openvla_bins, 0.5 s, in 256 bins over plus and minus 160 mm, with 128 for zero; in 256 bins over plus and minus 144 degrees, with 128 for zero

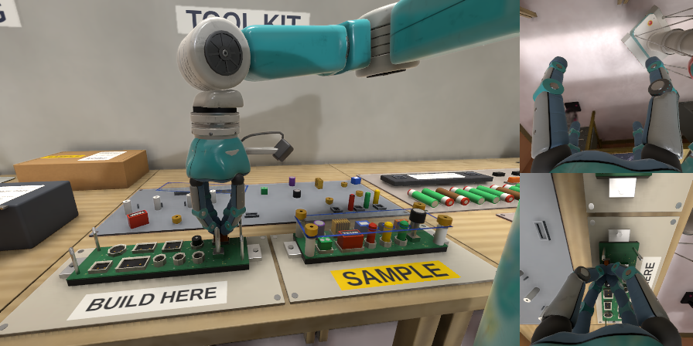R -56 73 314, -1 95 30, -62 23 -75, 2, tips 0 -8 124, 8 0 124, 0 8 124, -8 0 124. L -446 -23 -232, 0 96 29, 70 -21 68, 126, tips 0 73 123, 73 0 123, 0 -73 123, -73 0 123. Base. Head -46 17. Camera 1058, 0 -96 -29

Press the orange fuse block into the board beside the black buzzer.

128 136 130 128 128 128 0 128 133 125 121 128 123 128 120 124 135 128 124 128 128 128 128 128 128 255 128 128 128 128 128 128 128 128 128 128 128 128 128 128 128 128 128
